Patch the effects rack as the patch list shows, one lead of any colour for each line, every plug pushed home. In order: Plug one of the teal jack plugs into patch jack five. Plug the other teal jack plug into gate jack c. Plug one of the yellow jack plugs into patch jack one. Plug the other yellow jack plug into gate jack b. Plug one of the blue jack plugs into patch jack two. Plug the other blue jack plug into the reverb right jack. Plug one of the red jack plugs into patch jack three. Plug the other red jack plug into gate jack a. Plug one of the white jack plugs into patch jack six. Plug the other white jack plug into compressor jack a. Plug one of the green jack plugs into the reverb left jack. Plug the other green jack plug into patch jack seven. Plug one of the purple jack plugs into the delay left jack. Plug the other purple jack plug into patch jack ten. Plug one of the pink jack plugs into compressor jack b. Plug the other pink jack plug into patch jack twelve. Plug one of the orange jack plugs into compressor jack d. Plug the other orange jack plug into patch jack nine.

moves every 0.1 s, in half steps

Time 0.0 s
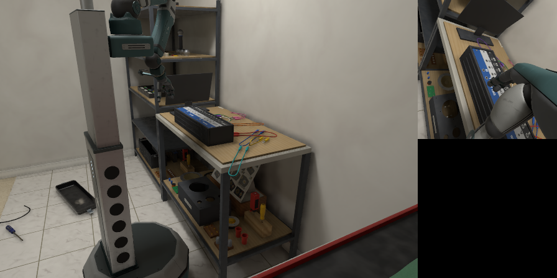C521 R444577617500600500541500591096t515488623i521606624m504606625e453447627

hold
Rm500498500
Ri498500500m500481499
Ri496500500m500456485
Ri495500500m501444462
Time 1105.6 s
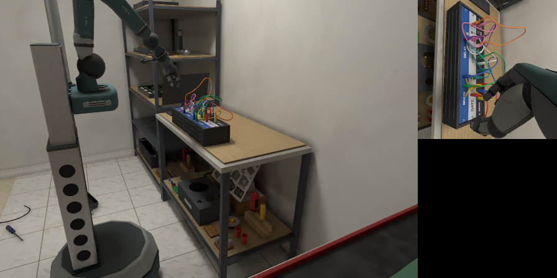C521 R461556598531589468541518589022t515521624i515572626m506543574e378443555

done
